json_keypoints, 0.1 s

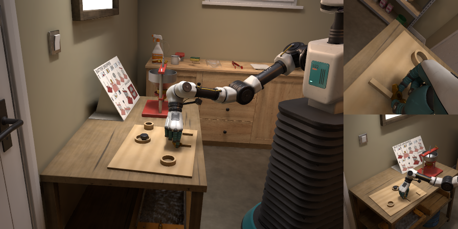R 667 -190 24, 0 0 -100, 48 88 0, 7, tips 15 31 123, 15 62 124, 6 43 71, -10 40 63, -21 39 58. Base. Camera 1233 802 595, -44 -82 -36, -89 46 5
{"arm": {"points": [667.5, -190.2, 144.5, 661.1, -202.2, 24.5, 673.8, -178.7, 24.5], "thumb": [15.3, 31.0, 123.1], "index": [15.5, 62.0, 124.2], "middle": [6.2, 43.3, 71.4], "ring": [-9.7, 40.0, 63.4], "little": [-21.1, 39.0, 57.6]}, "base": [0.0, 0.0, 0.000]}

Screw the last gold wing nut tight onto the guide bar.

{"arm": {"points": [667.4, -190.2, 144.6, 662.6, -199.2, 24.7, 672.1, -181.7, 24.6], "thumb": [16.3, 37.0, 122.1], "index": [16.5, 56.0, 123.2], "middle": [6.2, 43.3, 68.4], "ring": [-9.7, 40.0, 60.4], "little": [-20.1, 40.0, 54.6]}, "base": [0.1, 0.0, 0.000]}
